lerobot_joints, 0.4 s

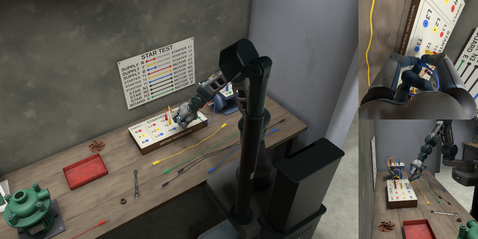R joints 34 -62 13 136 5 -1 49, 574 79 884, 51 19 -84, 81 -41 41, 0, tips 0 -16 157, 23 0 160, 0 -23 98, 0 0 148. Torso joints 570. Base. Camera -532 624 2006, 67 -32 -67, -49 -87 -7
{"j1.pos": 34.1, "j2.pos": -62.3, "j3.pos": 12.7, "j4.pos": 136.0, "j5.pos": 4.5, "j6.pos": -1.5, "j7.pos": 48.9, "grip.pos": 0, "thumb_x.pos": 0.0, "thumb_y.pos": -16.2, "thumb_z.pos": 157.0, "index_x.pos": 22.9, "index_y.pos": 0.0, "index_z.pos": 160.3, "middle_x.pos": 0.0, "middle_y.pos": -23.4, "middle_z.pos": 97.9, "ring_x.pos": 0.2, "ring_y.pos": 0.0, "ring_z.pos": 147.6, "t1.pos": 570.0, "forward.pos": 0.0, "left.pos": 0.0, "turn_left.pos": 0.0}

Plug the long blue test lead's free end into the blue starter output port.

{"j1.pos": 32.9, "j2.pos": -62.5, "j3.pos": 15.5, "j4.pos": 136.0, "j5.pos": 5.2, "j6.pos": -6.2, "j7.pos": 50.6, "grip.pos": 0, "thumb_x.pos": 0.0, "thumb_y.pos": -16.6, "thumb_z.pos": 156.7, "index_x.pos": 6.4, "index_y.pos": 0.0, "index_z.pos": 153.2, "middle_x.pos": 0.0, "middle_y.pos": -23.9, "middle_z.pos": 97.9, "ring_x.pos": 6.8, "ring_y.pos": 0.0, "ring_z.pos": 143.3, "t1.pos": 570.0, "forward.pos": 0.0, "left.pos": 0.0, "turn_left.pos": 0.0}
